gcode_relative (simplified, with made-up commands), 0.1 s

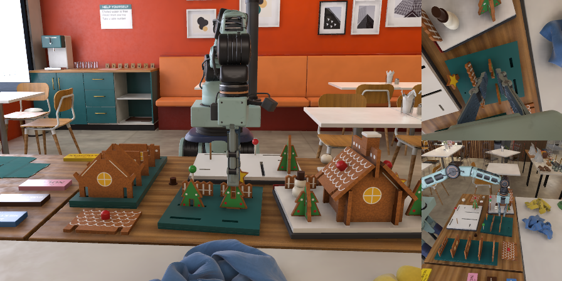R 707 58 99, 0 0 -100, 99 -10 0, 25. Base. Camera 1530 52 382, -97 -5 -24, -5 100 -1

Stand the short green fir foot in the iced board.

G91 G1 X0.3 Y-0.6 Z-8.9 A0.0 B0.0 C-0.5 S25.4
